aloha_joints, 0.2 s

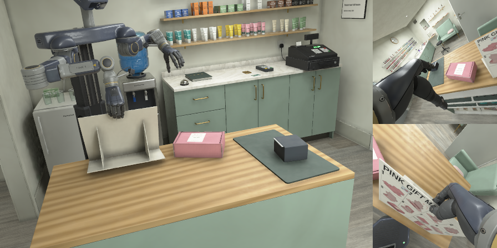R joints 54 86 -89 110 67 -91 87, 443 -218 1110, -25 16 -95, 81 -50 -30, 0, tips 16 39 124, 21 50 126, 4 50 125, -13 49 122, -27 48 109. L joints 96 96 -79 134 77 -41 31, 412 224 1238, 32 -12 -94, -88 32 -34, 96, tips 15 12 123, 21 -104 125, 4 -106 126, -13 -106 121, -27 -101 104. Torso joints 731. Base. Camera 1536 -1084 1555, -59 72 -35, 79 60 -8
[1.671, 1.676, -1.376, 2.347, 1.340, -0.715, 0.534, 1.00, 0.015, 0.012, 0.123, 0.021, -0.104, 0.125, 0.004, -0.106, 0.126, -0.013, -0.106, 0.121, -0.027, -0.101, 0.104, 0.946, 1.504, -1.559, 1.915, 1.167, -1.583, 1.511, 0.00, 0.016, 0.039, 0.124, 0.021, 0.050, 0.126, 0.004, 0.050, 0.125, -0.013, 0.049, 0.122, -0.027, 0.048, 0.109, 0.731, 0.000, 0.000, 0.000]

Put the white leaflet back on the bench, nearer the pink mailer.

[1.669, 1.676, -1.378, 2.345, 1.340, -0.714, 0.533, 1.00, 0.015, 0.012, 0.123, 0.021, -0.105, 0.125, 0.004, -0.106, 0.126, -0.013, -0.107, 0.121, -0.028, -0.104, 0.102, 0.950, 1.482, -1.560, 1.820, 1.193, -1.555, 1.416, 0.00, 0.020, 0.076, 0.102, 0.018, 0.024, 0.112, 0.005, 0.045, 0.122, -0.012, 0.045, 0.120, -0.027, 0.048, 0.108, 0.731, 0.000, 0.000, 0.000]
